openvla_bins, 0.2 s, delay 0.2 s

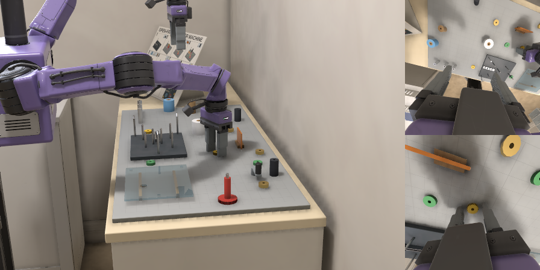R 41 43 1586, 2 95 32, 56 25 -79, 44. L -79 -297 1748, 2 95 32, 22 31 -93, 94. Base. Camera 574, -2 -95 -32

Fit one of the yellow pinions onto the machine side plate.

128 128 128 128 128 128 39 128 128 128 128 128 128 255 128 128 128
